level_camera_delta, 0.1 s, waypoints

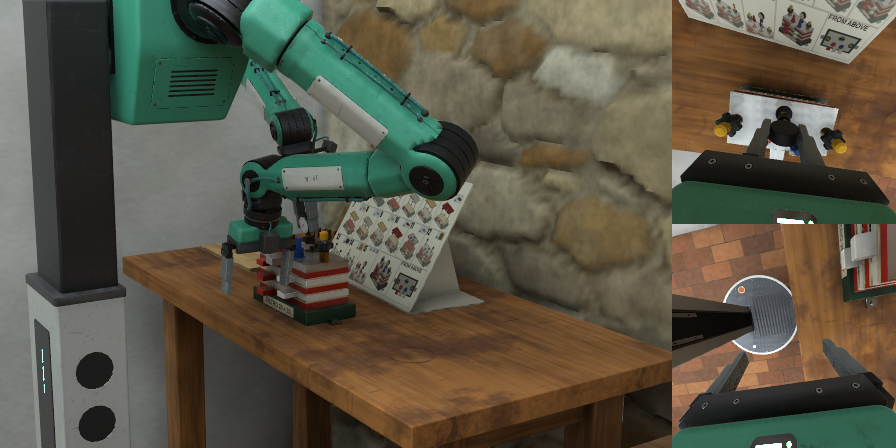R -147 510 1830, -11 98 15, 85 1 53, 110. L -58 455 2090, 15 99 9, 52 0 -85, 38. Base. Camera 1457, 0 21 98, 100 0 0

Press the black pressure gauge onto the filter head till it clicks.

R501500500500500499501 L505510504500500501490 B500500500
